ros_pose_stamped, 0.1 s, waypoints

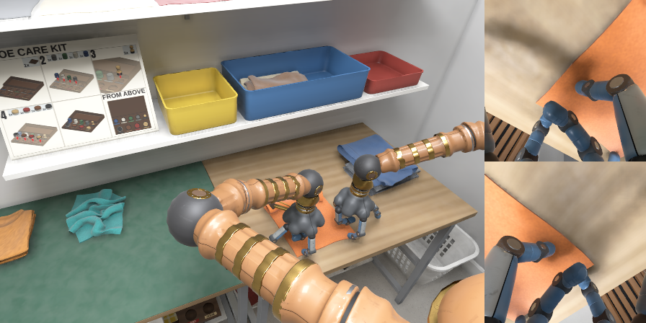R 636 -98 20, 0 3 -100, -100 0 0, 49, tips 0 -35 179, 139 0 161, 0 34 178, 22 0 137. L 630 89 20, -1 -3 -100, 100 0 -1, 49, tips 0 35 178, 139 0 161, 0 -34 179, 22 0 137. Base. Camera 79 498 920, 73 -26 -64, -33 -94 1
right_pose: {position: {x: 0.6365, y: -0.0979, z: 0.0201}, orientation: {x: -0.708, y: 0.706, z: 0.012, w: 0.013}}
right_gripper: {position: 0.0492}
right_thumb: {thumb_x: 0.0000, thumb_y: -0.0347, thumb_z: 0.1786}
right_index: {index_x: 0.1393, index_y: -0.0002, index_z: 0.1610}
right_middle: {middle_x: 0.0002, middle_y: 0.0341, middle_z: 0.1783}
right_ring: {ring_x: 0.0224, ring_y: -0.0002, ring_z: 0.1373}
left_pose: {position: {x: 0.6304, y: 0.0891, z: 0.0204}, orientation: {x: 0.706, y: 0.708, z: -0.013, w: 0.009}}
left_gripper: {position: 0.0495}
left_thumb: {thumb_x: 0.0000, thumb_y: 0.0347, thumb_z: 0.1783}
left_index: {index_x: 0.1394, index_y: 0.0000, index_z: 0.1613}
left_middle: {middle_x: -0.0002, middle_y: -0.0344, middle_z: 0.1786}
left_ring: {ring_x: 0.0224, ring_y: 0.0001, ring_z: 0.1374}
base: {forward: 0.0000, left: 0.0000, turn_left: 0.000}

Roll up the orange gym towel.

right_pose: {position: {x: 0.6366, y: -0.0984, z: 0.0183}, orientation: {x: -0.708, y: 0.706, z: 0.012, w: 0.012}}
right_gripper: {position: 0.0499}
right_thumb: {thumb_x: 0.0000, thumb_y: -0.0344, thumb_z: 0.1787}
right_index: {index_x: 0.1389, index_y: -0.0002, index_z: 0.1613}
right_middle: {middle_x: -0.0001, middle_y: 0.0346, middle_z: 0.1786}
right_ring: {ring_x: 0.0223, ring_y: -0.0002, ring_z: 0.1377}
left_pose: {position: {x: 0.6309, y: 0.0899, z: 0.0186}, orientation: {x: 0.707, y: 0.707, z: -0.017, w: 0.016}}
left_gripper: {position: 0.0311}
left_thumb: {thumb_x: 0.0000, thumb_y: 0.0227, thumb_z: 0.1789}
left_index: {index_x: 0.1393, index_y: 0.0000, index_z: 0.1612}
left_middle: {middle_x: -0.0005, middle_y: -0.0274, middle_z: 0.1795}
left_ring: {ring_x: 0.0226, ring_y: 0.0002, ring_z: 0.1371}
base: {forward: 0.0002, left: -0.0001, turn_left: 0.000}
